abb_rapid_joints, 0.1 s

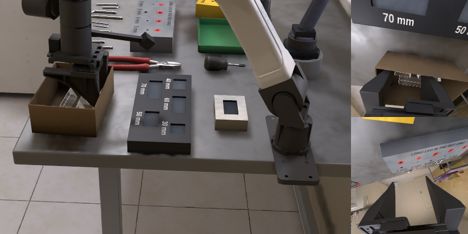R joints -22 -35 139 38 61 -19, 299 -319 112, 68 26 -69, -20 97 16, 75. L joints 17 33 83 62 91 13, 420 184 25, 4 1 -100, 6 100 1, 62. Camera 259 1107 564, 1 -84 -54, -100 -3 3
T_ROB_R: MoveAbsJ [-21.7,-34.8,139.2,37.9,60.8,-19.5], vmax, fine, tool0;
T_ROB_R: g_MoveTo 75.0;
T_ROB_L: MoveAbsJ [16.9,33.3,83.0,61.5,91.1,13.1], vmax, fine, tool0;
T_ROB_L: g_MoveTo 62.0;

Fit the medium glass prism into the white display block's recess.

T_ROB_L: MoveAbsJ [16.9,33.3,83.0,61.5,91.2,13.1], vmax, fine, tool0;
T_ROB_L: g_MoveTo 56.9;
